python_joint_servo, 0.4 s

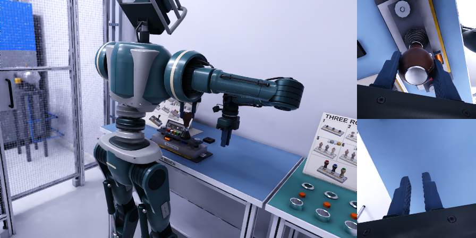R joints 88 80 -110 141 -107 76 -26, 272 -277 122, 0 1 -100, 100 -2 0, 19. L joints 88 7 -92 115 -93 88 -14, 284 -47 185, 0 0 -100, -84 54 0, 47. Torso joints 490. Base. Camera -655 -759 540, 74 60 -30, 65 -76 8
right.servo_j([1.541, 1.389, -1.926, 2.454, -1.868, 1.325, -0.451])
right.gripper.move(0.019)
left.servo_j([1.535, 0.114, -1.614, 2.006, -1.624, 1.538, -0.250])
left.gripper.move(0.047)
torso.move(0.490)
base.move(0.000, 0.000, 0.000)

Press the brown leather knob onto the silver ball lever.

left.servo_j([1.528, 0.114, -1.623, 2.004, -1.634, 1.533, -0.250])
left.gripper.move(0.037)
